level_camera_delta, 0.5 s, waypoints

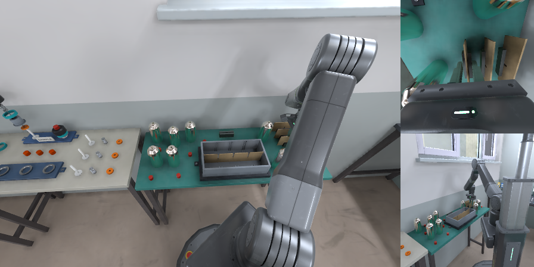R 464 688 566, -1 100 -1, -6 1 100, 22. Base. Camera 745, 0 75 66, 100 0 0

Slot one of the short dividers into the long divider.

R500490500500500500478 B500499500
